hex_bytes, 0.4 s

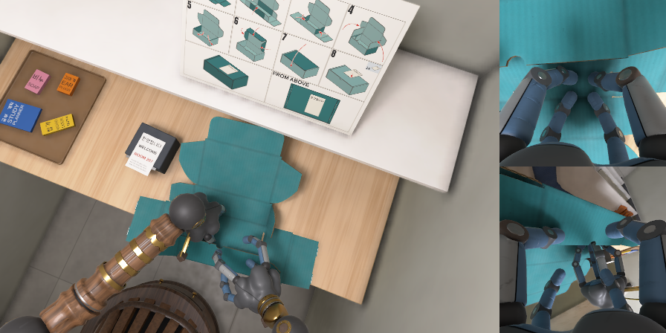R -42 1054 -24, -45 70 55, -73 -64 22, 90, tips 0 -50 176, 60 0 179, 0 60 179, -60 0 179. L -143 1113 90, 1 100 1, -90 1 -44, 32, tips 0 26 179, 26 1 179, 2 -26 179, -27 -1 179. Base. Camera 1134, 0 97 22, 100 0 0

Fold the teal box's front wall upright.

8207AC85E8008008006E98007968128008008008008008008008008007FE8047FE800800800C978008008008007EC8037F08077F5800800800800800800
